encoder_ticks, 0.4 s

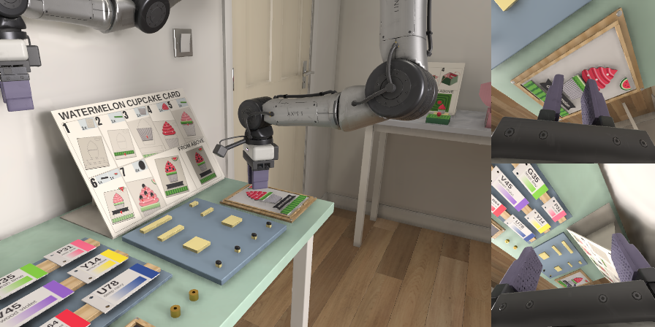R joints 55 -2 -35 45 27 -94 26, 659 -70 307, 0 0 -100, 0 -100 0, 94. L joints 8 20 -77 99 12 -81 55, 186 29 69, 0 0 -100, -34 -94 0, 27. Torso joints 700. Base. Camera 706 719 417, -54 -77 -33, -82 57 0
2670,2022,1646,2564,2355,974,2345,94,2141,2276,1176,3175,2190,1121,2676,27,700,0,0,2048

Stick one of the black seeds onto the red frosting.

2670,2022,1646,2565,2355,973,2345,94,2274,2410,1082,3205,2314,1219,2299,27,700,0,0,2048
